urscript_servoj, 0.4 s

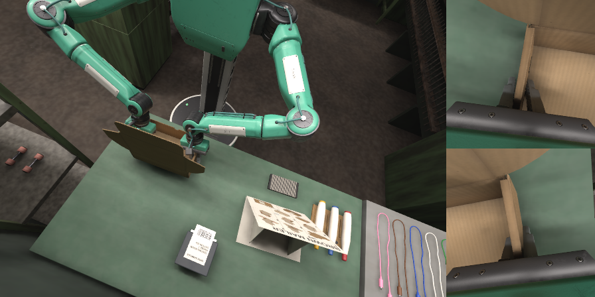R joints 83 31 -114 106 -125 63 -94, 567 -113 24, 31 1 -95, 4 -100 0, 9. L joints 79 31 -108 108 54 -80 87, 550 139 35, 30 19 -94, 5 -98 -18, 20. Torso joints 650. Base. Camera 866 256 864, -46 -3 -89, -35 92 15
servoj([1.4455, 0.5452, -1.9813, 1.8517, -2.1780, 1.1040, -1.6484]) # right
rq_move(235) # right
servoj([1.3864, 0.5451, -1.8912, 1.8877, 0.9427, -1.3898, 1.5272]) # left
rq_move(210) # left
set_torso([0.650])
set_base([0.000, 0.000, 0.0000])

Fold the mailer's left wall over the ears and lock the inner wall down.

servoj([1.4345, 0.5418, -1.9871, 1.8415, -2.1900, 1.0952, -1.6456]) # right
rq_move(245) # right
servoj([1.3670, 0.5274, -1.9025, 1.8564, 0.9293, -1.3945, 1.5264]) # left
rq_move(216) # left
set_base([0.000, 0.000, 0.0002])
